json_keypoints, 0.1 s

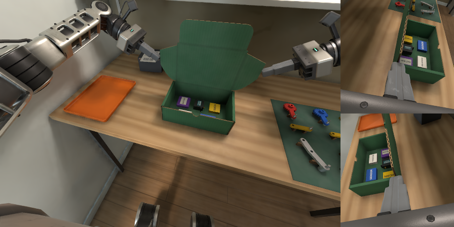R 532 -223 162, 10 84 -53, 99 -12 0, 0. L 576 138 163, -10 -84 -53, -99 11 0, 0. Base. Head 9 49. Camera 117 13 391, 65 11 -75, 16 -99 0
{"right": {"points": [519.8, -323.9, 226.3, 522.3, -221.9, 162.3, 542.2, -224.3, 162.3]}, "left": {"points": [587.3, 238.8, 226.3, 565.8, 138.7, 162.9, 585.7, 136.5, 162.9]}, "base": [0.0, 0.0, 0.000], "head": [0.160, 0.848]}

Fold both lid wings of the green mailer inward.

{"right": {"points": [508.8, -317.7, 226.1, 511.2, -215.6, 162.3, 531.0, -218.0, 162.4]}, "left": {"points": [575.3, 234.8, 225.2, 553.3, 134.7, 161.8, 573.2, 132.4, 161.9]}, "base": [0.0, 0.1, 0.000], "head": [0.157, 0.847]}
